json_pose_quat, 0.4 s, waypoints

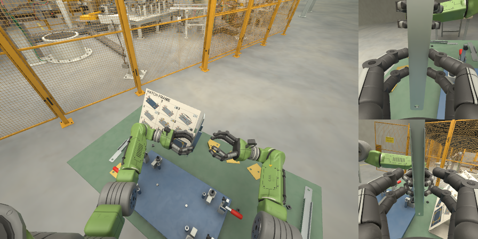R 502 -122 1160, 15 98 14, 97 -17 17, 46, tips 19 -31 146, 18 31 146, -18 31 147, -18 -31 146. L 529 -27 1102, -14 -98 -14, -97 17 -17, 25, tips 18 21 146, 18 -21 146, -18 -21 146, -18 21 146. Base. Camera 116 5 1675, 71 5 -70, 6 -100 0
{"right": {"position": [0.502, -0.122, 1.160], "rotation": [0.441, -0.456, -0.470, -0.614], "gripper": 0.046, "thumb": [0.019, -0.031, 0.146], "index": [0.018, 0.031, 0.146], "middle": [-0.018, 0.031, 0.147], "ring": [-0.018, -0.031, 0.146]}, "left": {"position": [0.529, -0.027, 1.102], "rotation": [0.457, 0.443, -0.611, 0.470], "gripper": 0.025, "thumb": [0.018, 0.021, 0.146], "index": [0.018, -0.021, 0.146], "middle": [-0.018, -0.021, 0.146], "ring": [-0.018, 0.021, 0.146]}, "base": [0.000, 0.000, 0.000]}

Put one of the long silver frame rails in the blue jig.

{"right": {"position": [0.512, -0.051, 1.169], "rotation": [0.446, -0.453, -0.468, -0.613]}, "left": {"position": [0.528, -0.027, 1.104], "rotation": [0.458, 0.443, -0.611, 0.470], "gripper": 0.011, "thumb": [0.018, -0.002, 0.136], "index": [0.018, 0.012, 0.129], "middle": [-0.018, 0.012, 0.129], "ring": [-0.018, -0.012, 0.129]}}
